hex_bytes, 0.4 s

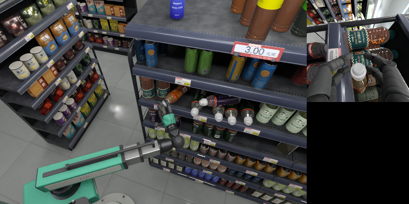R 1 877 684, -31 -9 95, 13 -99 -5, 27, tips 18 -21 147, 18 22 147, -18 27 148, -18 -25 147. Camera 2120, -4 78 63, 100 6 0

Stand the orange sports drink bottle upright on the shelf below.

7FA802808800800800FFF80089C7B18007057898006CB78780090A786
